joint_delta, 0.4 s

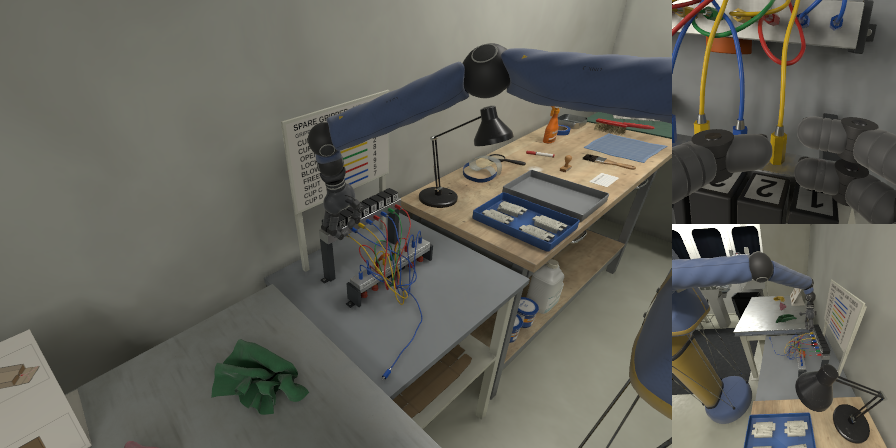R joints 94 0 -124 52 -74 16 57, 960 -47 220, 1 -19 -98, 7 98 -19, 15, tips 0 -19 158, 15 18 160, -15 18 160. Torso joints 947. Base. Camera 175 684 941, 63 -55 -54, -69 -72 -7

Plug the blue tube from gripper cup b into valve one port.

R540529522671521476454499t500500500i500500500m500499500 B500500500
